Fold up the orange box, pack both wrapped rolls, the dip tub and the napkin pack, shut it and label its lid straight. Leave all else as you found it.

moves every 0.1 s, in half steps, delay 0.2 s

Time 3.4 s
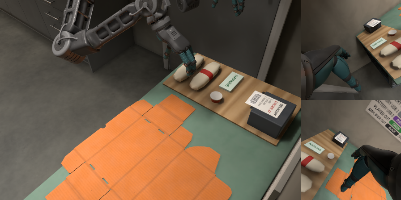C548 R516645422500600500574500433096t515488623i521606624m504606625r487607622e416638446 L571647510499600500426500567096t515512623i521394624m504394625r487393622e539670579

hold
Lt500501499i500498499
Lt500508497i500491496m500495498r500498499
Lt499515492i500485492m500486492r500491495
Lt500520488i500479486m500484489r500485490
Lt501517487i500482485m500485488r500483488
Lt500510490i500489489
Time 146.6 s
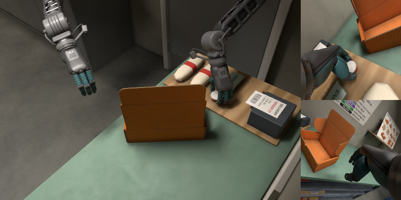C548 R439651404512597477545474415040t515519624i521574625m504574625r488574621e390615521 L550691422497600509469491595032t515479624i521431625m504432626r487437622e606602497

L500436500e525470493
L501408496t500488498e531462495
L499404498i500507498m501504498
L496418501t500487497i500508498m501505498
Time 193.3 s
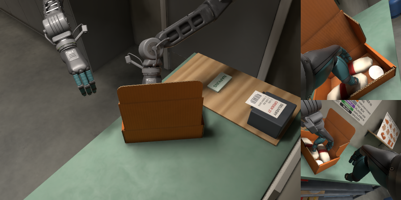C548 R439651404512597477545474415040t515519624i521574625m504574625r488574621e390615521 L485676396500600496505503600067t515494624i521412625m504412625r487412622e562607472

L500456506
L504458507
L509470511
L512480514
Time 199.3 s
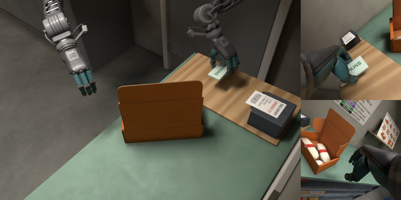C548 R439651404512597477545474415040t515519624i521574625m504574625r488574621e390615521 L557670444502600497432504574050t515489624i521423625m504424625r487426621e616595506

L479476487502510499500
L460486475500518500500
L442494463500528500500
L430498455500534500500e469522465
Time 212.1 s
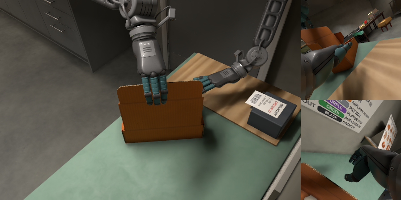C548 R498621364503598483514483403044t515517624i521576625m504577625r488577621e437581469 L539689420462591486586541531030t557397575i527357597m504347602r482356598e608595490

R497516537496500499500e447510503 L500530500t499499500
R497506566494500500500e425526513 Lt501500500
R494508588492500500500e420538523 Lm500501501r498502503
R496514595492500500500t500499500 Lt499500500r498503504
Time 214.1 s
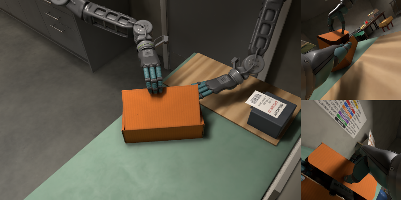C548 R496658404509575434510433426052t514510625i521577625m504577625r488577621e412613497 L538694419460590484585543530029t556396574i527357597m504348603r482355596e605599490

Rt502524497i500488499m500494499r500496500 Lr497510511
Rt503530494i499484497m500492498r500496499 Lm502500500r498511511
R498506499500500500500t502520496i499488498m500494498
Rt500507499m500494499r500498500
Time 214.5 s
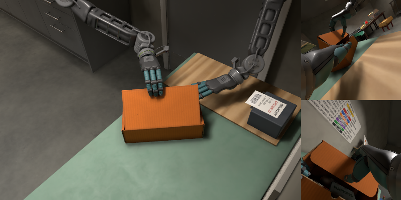C548 R496659403510567426510426434039t515521624i521576625m504575625r487574622e414613498 L538694419460590484585543530029t556396574i527357597m504348603r482354596e605599490

Rt499497501i500493499m500496500 Lr497510510
R499504498504500501500t499494502i500495500m500497500r500500501 L506510508r497510510
R500498492510502501500t499492502i501496500m500498500 L510502509
R501496490510502501500t499493501i500497500r500499500 L519498512m501500500
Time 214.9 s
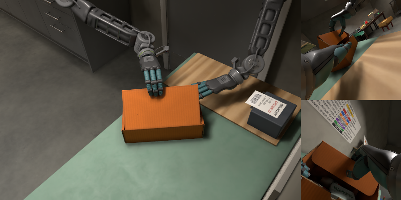C548 R497659403511567426510425434029t516529623i521574625m504573625r487573621e414613498 L538694419460590484585543530029t556396574i527357597m504347603r483355597e606598490

R500498492506500502500i500498500m500499500 L537498516
R501500496t499497500i500499500 L545500518m501499500
Ri500499500 L539500516m500499500r500507507
R496508501496502501500 L538492518r501506507
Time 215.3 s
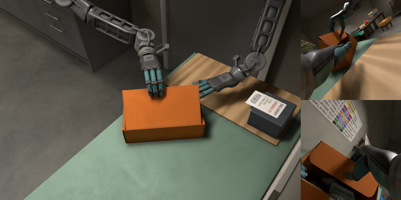C548 R497658402510571430510429430037t516521624i521573626m504572625r487572622e414613497 L542692421461591485586542531030t556396574i527357597m505347602r480358600e609596492

R495522509484502499500t499500500i500499500m500500499 L548474521m500500499r501506506
R497534516474502496500i500500499 L563460526m500499498r501506506
R497538518471502498500 L566452529r501505505
R497538516473500498500m500500501 L550456520m499499498r501495494
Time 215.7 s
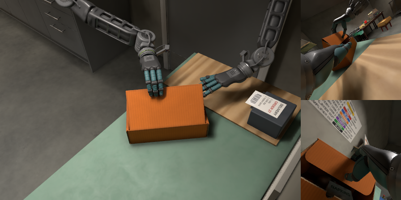C548 R497660403510565425509424436040t515519624i521573626m504573625r487572622e416615499 L551688425462591486586541531029t556396574i527357597m505347604r481362604e616589496

R498538514478500497500t499500500i500499500 L526478510m499498497r501494494
R498530512484500497500m500499500 Lr501494493
R496516505 Lm500497496r500496496
Rt500501500r500499500
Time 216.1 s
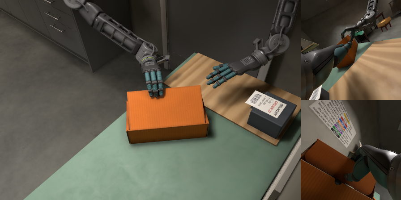C548 R497667407512550414507414450041t515518624i521574625m504574626r487573622e423617501 L560681428462591486586541532029t556396574i527357597m504349605r482358601e621583499

hold
R499504498
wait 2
R498504501516500503500 L495490494502486499500
R497504503530498505500 L491480487504470495500
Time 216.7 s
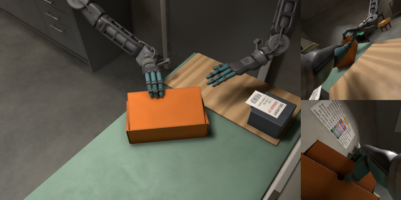C548 R497668408512549414506413452041t515518624i521575625m504574626r487574622e424617501 L559681428462591486586541532029t556396574i527357597m504349605r482355597e621583499

R496504505536496507500 L490476486506464495500
R498504506536496507500e465492500 L489476488506464495500
R498504508538498505500 L489476488506464495500
R498504508538498505500 L487476488504464495500
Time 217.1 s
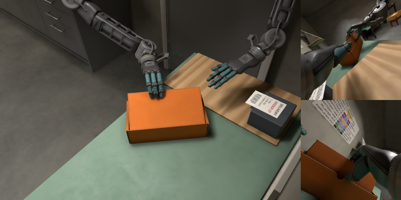C548 R497669409511566425510425435040t515520624i521575625m504574625r487573622e416616502 L558677425468593482578537551029t556396574i527357597m504349606r482355597e624579503

R500506506538498505500 L487476488504464495500
R500508506538498505500 L488478490506466495500
R502508507538500507500t500497500i500502500m500502500r500505500 L489478488506466495500
R503508505536500507500i500503500 L490476486506464495500
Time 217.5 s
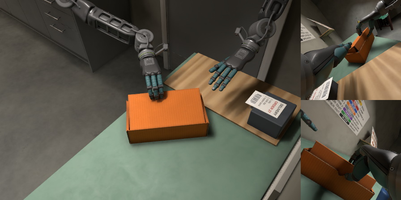C548 R496671411509584446513446417041t515519624i521575625m504575626r487572622e412615500 L556672423477595478562532572029t556396574i527357597m504349606r482355597e626579507

R503514505530498505500e503484476 L490478486506464495500
R501524504522498503500e506488481 L488478486504464495500
R501530504518500501500 L488476486504464495500
R501530504516500501500i500499500m501498499 L489476488504464495500
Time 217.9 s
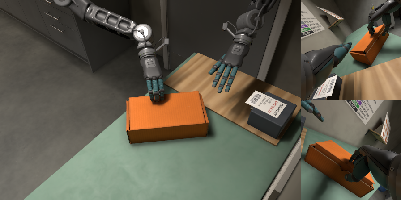C548 R496673412505594467515467407046t515517624i521577625m503579625r487577622e413612496 L554667420486596478542526587029t556396574i527357597m504349606r482355597e625584511

R502518501 L490476486506464495500
R499514504506500502500 L490478486506468495500
R499492504m501498501 L495486494503480497500
R496466499
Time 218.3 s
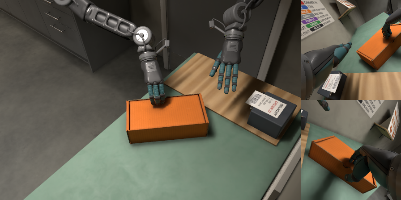C548 R496676412505597474516474405045t515517624i521576625m504578624r487577622e414611495 L552662417494597479520522595029t556396574i527357597m504349606r482355597e622589512

R492452493500498500500m500498501
R481458492m500500501 L499500498
R471472499500496500500m499501500e462484495
R461480503500494500500e454482500
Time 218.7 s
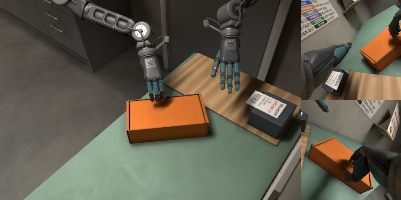C548 R495669412504597476516475404045t515517624i521576625m504576625r487577622e410609494 L552660416497598480512521597029t556396574i527357597m504349606r482355597e620592511

R436480503498490499500e431478512
R414476507496488499500e411470523
R400476511496486499500e403464529
R398478511498486499500e406456534
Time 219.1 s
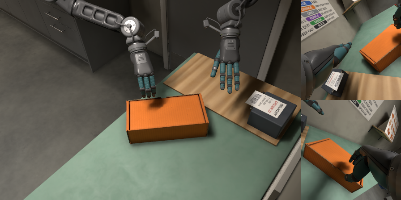C548 R484665413506597475522474406045t515517624i521576625m504577625r487577622e395604496 L552660416497598480512521597029t556396574i527357597m504349606r482355597e620592511

R400478511499486498500e412452536
R401476509497486497500e417446537
R401476509496486499500
R412478508498488499500
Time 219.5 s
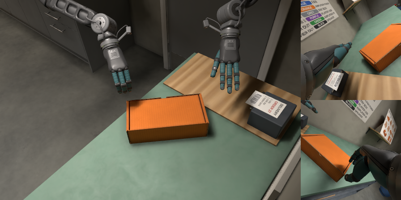C548 R462660415509596474531472409045t515517624i521576625m504577625r487577622e376594504 L552660416497598480512521597029t556396574i527357597m504349606r482355597e620592511

R446488504500492500500
R482498503
hold
hold
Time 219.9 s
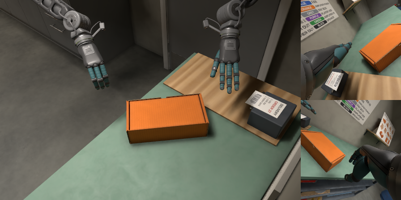C548 R446656417511596473538471412045t515517624i521576625m504577625r487577622e367587509 L551660416497598480512521597029t556396574i527357597m504349606r482355597e620592511

Lm500499498
Lt510508504i499505505m500503502
R501500498 Lt522533521i497512513m500509508r501506506
Lt514562538i495527522m500522513r503515513
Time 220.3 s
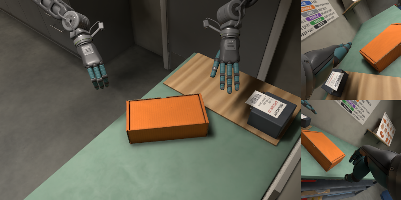C548 R447656417511596473538471412045t515517624i521576625m504577625r487577622e368587509 L552660416497598480512521597028t556396574i527357597m504350607r482355597e620592511

Lt480585545i495527520m500534513r504527520
Lt441585530m500532508r504530517
Lt449556512i499513506
Lt467529499r501512504
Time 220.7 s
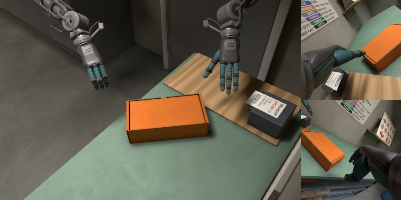C548 R447656416511596473538471412045t515517624i521576625m504577625r487577622e368587509 L552660416497598480512521597071t563469619i522384620m504382624r486376615e620592511

Lt488511497i500505502
Lt494504499
hold
L502500501497496497500t499492501i500513501m500509500r500509500
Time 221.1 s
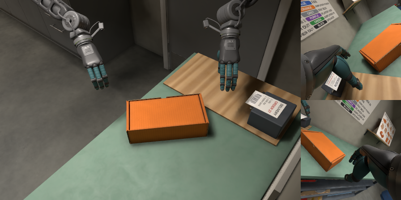C548 R447656416511596473538471412045t515517624i521576625m504577625r487577622e368587509 L552660416497598480512521597096t517512623i521394624m504393625r487393621e620592511

L506502502489486495500t499487501i500516501m500513500r500512500
L509504505481478494500t499486501i500514500m500512500r500512500e482532524
L511506505477474493500i500513500m500512500r500512500
L511506504476474490500t500496499i500514500m500512500r500512500
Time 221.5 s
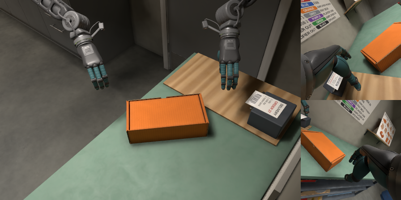C548 R447656416511596473538471412045t515517624i521576625m504577625r487577622e368587509 L553661416501597474506526597083t515504624i521408625m504403625r487403621e618596514

L511506504476472490500t500497498i500513500m500512500r500512500
L511506504477472493500t500491499i500512500m500512500r500512500
L511506504478474491500t500489500i500511500m500512500r500512500
L511506504476474490500t500488500i500504500m500512500r500512500
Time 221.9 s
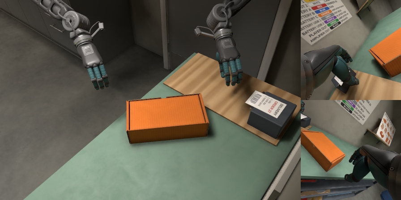C548 R447656416511596473538471412045t515517624i521576625m504577625r487577622e368587509 L556661416514590459488543590059t515495624i521424625m504418625r487418622e611605520

L511506504476472490500t500489500i500504500m500510500r500507500
L511506504478472491500t500489500i500503500m500505500r500505500
L510506501477474493500i500501500m500501500r500503500e458530502
L510504501475474492500t501491498i500506499m500504499e458528495
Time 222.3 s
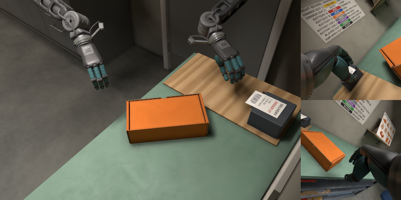C548 R447656416511596473538471412045t515517624i521576625m504577625r487577622e368587509 L559662417529581448474558577034t515480624i521432625m504432625r487431622e601614524

L512504502476472490500t500496500i500501500m500502500
L512506502478472491500t501490498i500506499m500503499r500501500
L512508502478474491500t500502501i500498501m500499501
L513512498478476491500t500502501
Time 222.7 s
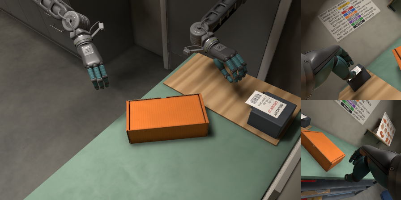C548 R447656416511596473538471412045t515517624i521576625m504577625r487577622e368587509 L562663417544569443464572559022t515472624i521436625m504435625r487433622e591620523

L517524493478480489500
L521540486479488485500i500499500
L527558479478494483500
L529562480481498481500
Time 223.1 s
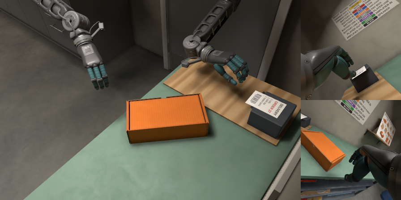C548 R447656416511596473538471412045t515517624i521576625m504577625r487577622e368587509 L566666416559555440462584540023t515473625i521434626m504434626r487434622e581624519

L517538486489500488500
L507514496
hold
hold
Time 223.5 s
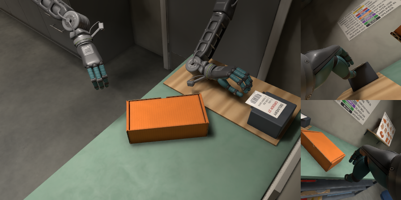C548 R446656416511596473538471412045t515517624i521576625m504577625r487577622e368587509 L570675412565541435471591529024t515473625i521434625m504434626r487434622e574625512

L513500485
L527500473502498501500
L533498466
L529500473
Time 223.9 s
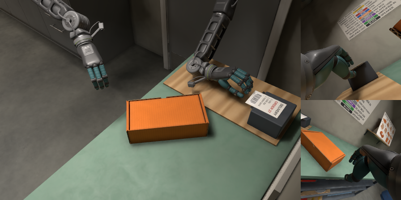C548 R446656417511596473538471412045t515517624i521576625m504577625r487577622e368587509 L572675410565541436471591529024t515473625i521434625m504434626r487434622e574625510

L517500484
L507502496
hold
hold
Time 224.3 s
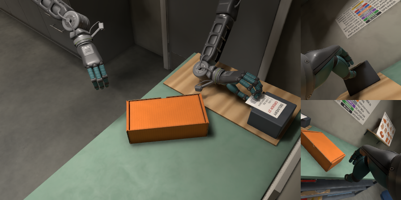C548 R447656416511596473538471412045t515517624i521576625m504577625r487577622e368587509 L577675405565542436470591529024t515473625i521434625m504434626r487434622e575624508

Lt500494500i500505500m500506500r500505500
hold
Lt500494500i500506500m500506500r500505500
Lt500494500i500506500m500506500r500505500
Lt500495500i500506500m500506500r500505500
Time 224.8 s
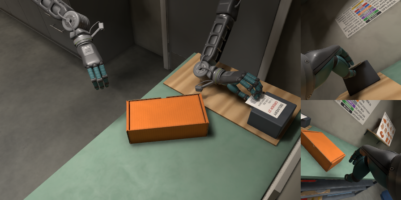C548 R447656416511596473538471412045t515517624i521576625m504577625r487577622e368587509 L577676406565542437470591530014t515468625i521439626m504439626r487438622e575624508

Lt500495500i500506500m500506500r500505500
Lt500495500i500506500m500506500r500505500
L500500500t500494500i500502500m500501499r500505500
Lt500495498i500503498m500502498r500507500
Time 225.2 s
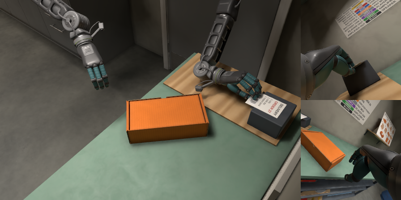C548 R447656416511596473538471412045t515517624i521576625m504577625r487577622e368587509 L577675406565542436470591529003t515462625i521444626m504445626r487443622e575624508

Lt501490496i499506497m500504497
Lt501487494i499510496m500507497r501503499
Lm500506498r501504498
Lt501487495
